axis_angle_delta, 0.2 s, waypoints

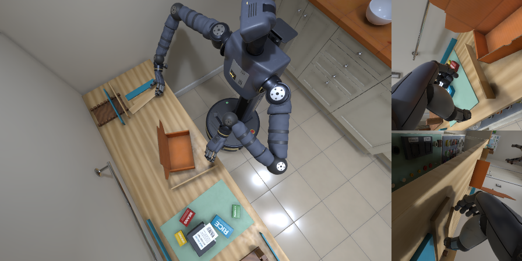R 502 -393 825, 86 10 -51, -15 99 -6, 62, tips 15 8 125, 21 85 125, 4 86 125, -13 86 122, -27 87 110. L 447 247 996, 8 42 -90, -100 4 -7, 75, tips 15 -2 125, 21 -91 125, 4 -92 125, -13 -92 122, -27 -92 108. Base. Camera 610 376 1995, -14 -28 -95, -82 58 -5

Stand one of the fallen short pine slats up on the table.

right position: 0.1 0.0 -0.9; rotation: -0.92 -0.19 -0.36 0.1; gripper: 5.8; thumb: 0.0 0.2 0.0; index: 0.0 -0.2 0.0; middle: 0.0 -0.1 0.0; ring: 0.0 -0.3 0.0; little: 0.0 -0.2 0.0
left position: -0.1 0.0 0.0; gripper: 7.5; thumb: 0.0 0.0 0.0; index: 0.0 0.0 0.0; middle: 0.0 0.0 0.0; ring: 0.0 0.0 0.0; little: 0.0 -0.1 -0.1
base: 0.0 0.0 0.0
